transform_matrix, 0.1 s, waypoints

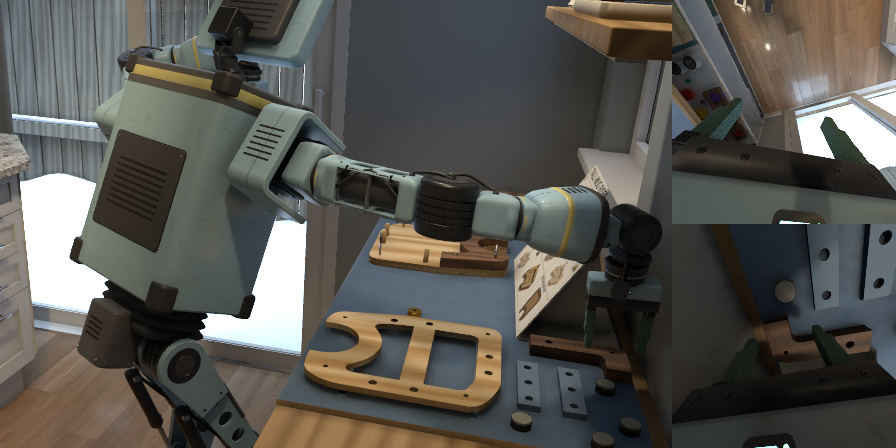R 294 -810 80, 3 -4 -100, -50 86 -5, 76. L 413 327 255, 0 1 -100, 0 100 1, 110. Base. Camera -825 -1171 638, 69 64 -33, 69 -72 5
right matrix: -0.864 -0.502 0.027 0.294 -0.503 0.863 -0.041 -0.810 -0.002 -0.049 -0.999 0.080; gripper: 0.076
left matrix: -1.000 -0.002 0.000 0.413 -0.002 1.000 0.006 0.327 0.000 0.006 -1.000 0.255; gripper: 0.110
base: 0.000 0.000 0.000

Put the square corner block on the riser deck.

right matrix: -0.864 -0.503 0.027 0.298 -0.504 0.863 -0.041 -0.807 -0.002 -0.049 -0.999 0.044
left matrix: -1.000 -0.002 0.001 0.414 -0.002 1.000 -0.001 0.326 -0.001 -0.001 -1.000 0.256
